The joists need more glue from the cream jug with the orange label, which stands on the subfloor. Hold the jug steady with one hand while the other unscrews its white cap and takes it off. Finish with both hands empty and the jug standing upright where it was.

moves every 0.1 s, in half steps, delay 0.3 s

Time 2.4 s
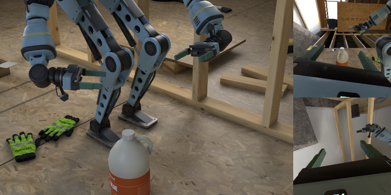C527 R460653582600507497503507600110e400590634 L535652623431506428430521568110e539596709

Re487514515 L500524500e496526499
Re487516515 L498528499e496530499
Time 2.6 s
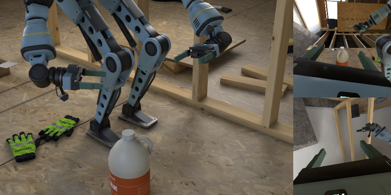C527 R460653582600507497503507600110e399591635 L535654623431506428430521569110e538598708

R501498498e487516515 L498532499e497532500
Re485518517 L501534498e497536500
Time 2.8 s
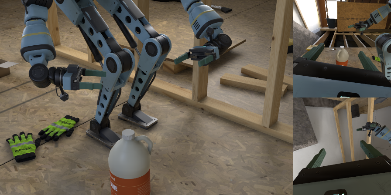C527 R460653582600507497503507600110e398592636 L535656623431506428430521568110e538601708

R500498500e485518517 L500536500e496538502
Re484518515 L500536500e496542502
